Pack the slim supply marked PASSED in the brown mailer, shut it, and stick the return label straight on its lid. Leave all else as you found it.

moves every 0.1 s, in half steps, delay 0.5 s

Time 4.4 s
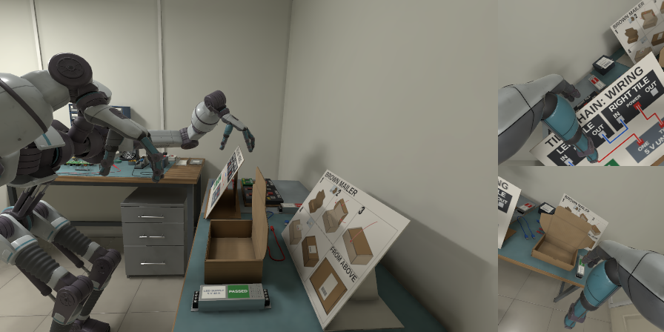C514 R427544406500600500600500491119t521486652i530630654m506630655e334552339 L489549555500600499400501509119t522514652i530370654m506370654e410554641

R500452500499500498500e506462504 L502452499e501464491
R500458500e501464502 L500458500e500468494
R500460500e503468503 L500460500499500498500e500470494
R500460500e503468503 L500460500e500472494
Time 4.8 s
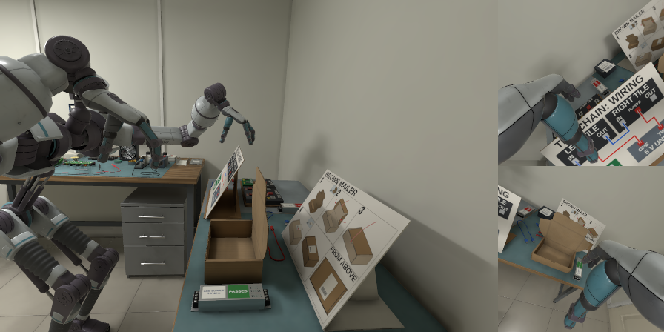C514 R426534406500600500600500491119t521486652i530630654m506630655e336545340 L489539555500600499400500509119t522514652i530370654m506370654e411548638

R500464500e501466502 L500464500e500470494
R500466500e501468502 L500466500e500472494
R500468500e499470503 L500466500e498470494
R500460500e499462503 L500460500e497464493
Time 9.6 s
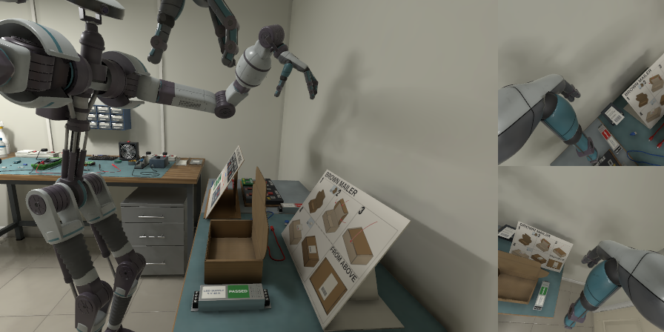C514 R471479374500600500598500482119t521486652i530630654m506630655e370490323 L547485517500600500402500519119t522514652i530370654m506370654e467500596

hold
hold
R505510522511494500500t500501500i500499500m500499500 L488510486497502499500t500499500i500501500m500501500
R511522547523486499500t500504501i500496501m500496500 L474522469493506499500t500496501i500504501m500504500
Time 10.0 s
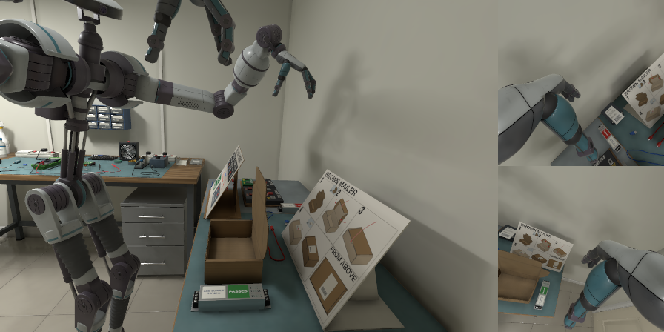C514 R472479374500600500598500482119t521486652i530630654m506630655e370490323 L547485517500600500402500519119t522514652i530370654m506370654e467500596

R515536578538478497500t500507501i500493501m500493500 L457536448488510498500t500493501i500507501m500508500
R515538600549472497500t500509501i500491501m500490500 L443542435487512499500t500491501i500509501m500510500
R514532609557472496500t500510500i500490500m500489500 L437544424486514497500t500490500i500510500m500510500
R515522604559476497500t500510500i500490500m500489500 L438544422486514497500t500490500i500510500m500510500
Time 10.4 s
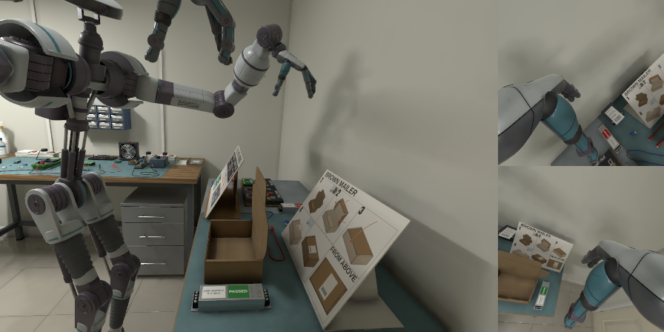C514 R471479375500600500598500482119t521486652i530629654m506630655e370491323 L547484517500600500402501519119t522514652i530370654m506370654e467500596

R513506596562480498500t500510500i500491500m500490500 L441544418486514497500t499490500i500509500m500510500
R513494590564482498500t500510500i500490500m500490500 L442544416488514498500t500490500i500510500m500511500
R515480578566488497500t500511500i500490500m500489500 L445542414490516497500t500489500i500510500m500511500e497540477
R515468567566492499500t500511500i500490500m500489500 L447542414491516495500t500489500i500510500m500511500
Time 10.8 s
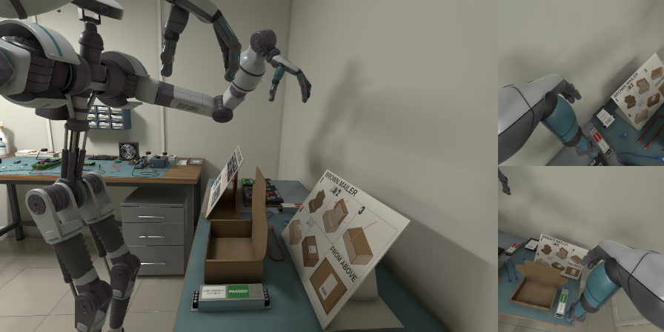C514 R474486392499596527600501499104t522496653i530620655m506621654e370498324 L537492506502600492403504525104t522504653i530380655m506379654e465510596

R518456553567496501500t500511500i500490500m500489500 L449540413493516494500i500504500m500502500
R521448541567498501500t500510500i500495500m500495500 L448542411494518496500t500501500i500500499m500501500
R528444525568502502500t500502500i500495500m500495500 L452542409496518495500t500501500i500502500m500502500
R533440512567504505500t500502500i500496500m500496500e515566531 L454544409496518495500t500498500m500501500
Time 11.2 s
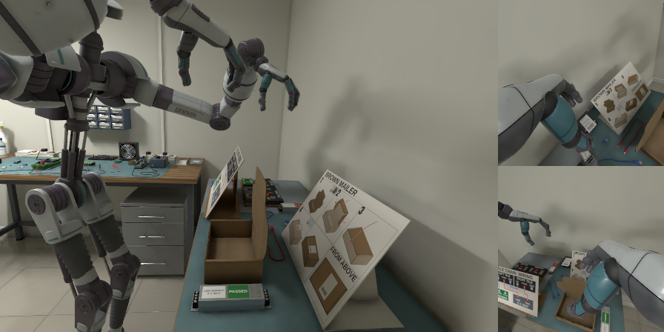C514 R476485413494578563599497513078t522508653i530607655m506607654e371510326 L525501489503599483406509534078t521492653i530393655m506393654e464519591

R538438497567508505500t500499500i500498500m500499500 L456544408497518493500t501482498i500511499m500505499
R541438485566510508500t500509499i500494499m500497499 L458544409499518492500t500499500i500501500m500501500
R546442470565514510500t500501500i500499500m500499500 L458548407500520494500t500503500
R552444457564516513500t500502500i500498500 L462548407501520493500
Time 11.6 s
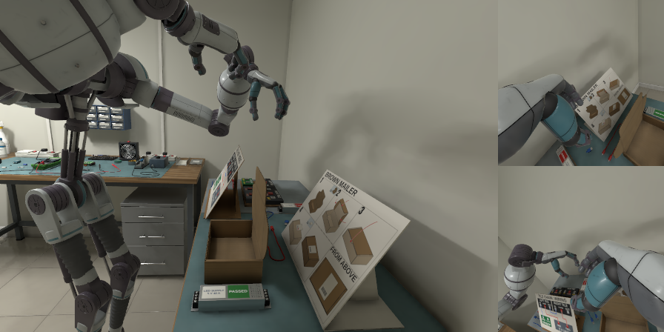C514 R480474425492543590599491513055t521521653i530596655m506596655e374523331 L515509471505598479412514545065t521485653i530399654m506399654e464527584

R558452446564518513500t500498500i500502500 L465550409503520492500e504520446
R562460436563520515500i500501500 L466554408503522492500e504518446
R565472428561522518500 L469556409505522491500
R567478421560522519500 L472558410505522491500
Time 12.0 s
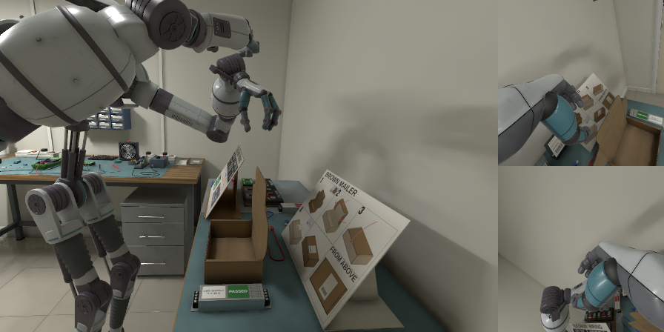C514 R487462425495505600599491506050t522523653i530592655m506593654e377532336 L508517454507597477418518554050t522475653i530406654m506403654e465532576

R568492414557524522500 L474560411507524491500
R569502411556524525500 L478566414508524493500
R565514411554524526500e466360428 L482568419510524494500
R562528410550524527500e476366441 L484570424510524494500
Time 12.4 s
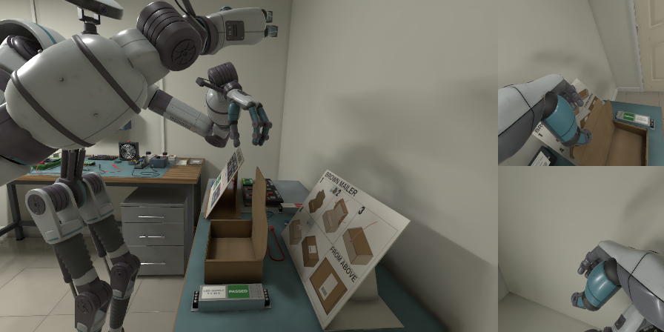C514 R500449413509459591600503491048t521524653i530592655m506592654e379540341 L499529433508597479429521567060t521482653i530402655m506402654e466538561

R565546404548526532500e484382457 L485572426512524493500
R565558406549524536500 L487580427512526493500
R562568408548524539500 L493584429514526492500
R559580413547524541500 L497590434517528493500
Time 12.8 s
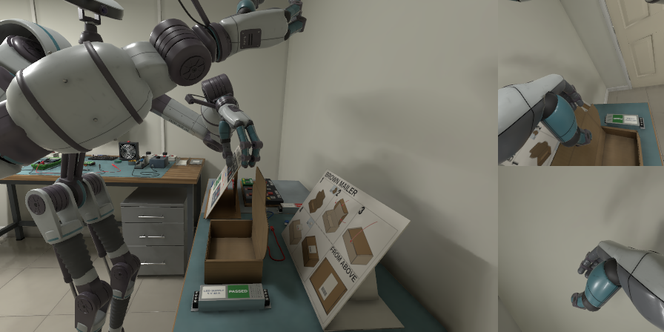C514 R515446395529431566596523482048t521524653i530592655m506592654e376526333 L495541415511598483442520579060t521482653i530402655m506402654e466540548

R552590422546524544500 L498592438517528495500
R547596429544524545500 L502592441517528495500e498492438
R538606439543522547500 L504598446517528495500e496492437
R533612450541518548500 L506598452518526497500
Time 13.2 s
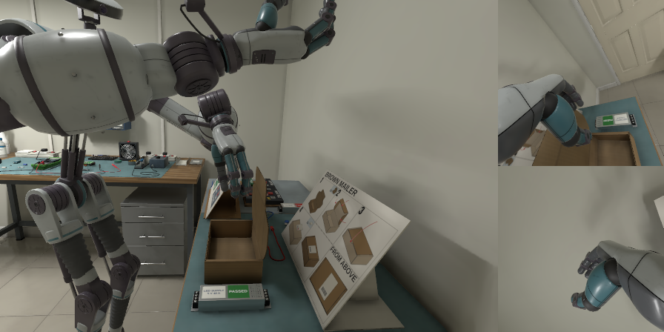C514 R529454375553422534585549481048t521523653i530592655m506592654e375508327 L492556400513599491458514590060t521482653i530402655m506402654e465541536

R525594460535514542500 L508584462514522498500
R516572472526512532500 L506564474510518498500
R509540485515508520500 L505536487506510498500
R504516498 L501514497502504499500
